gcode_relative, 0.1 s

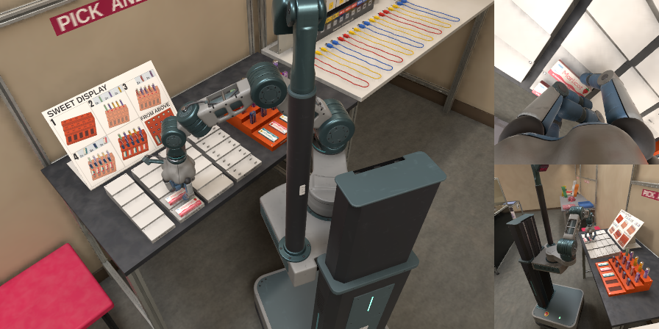R 285 416 892, 6 8 -100, 37 -93 -5, 0, tips 0 23 127, 22 0 160, 0 -18 94, -22 0 160. Base. Camera -615 425 1875, 68 -18 -71, -31 -95 -6

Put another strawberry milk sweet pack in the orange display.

G91 G1 X0.0 Y0.1 Z8.6 A0.0 B0.0 C0.0 S0.2
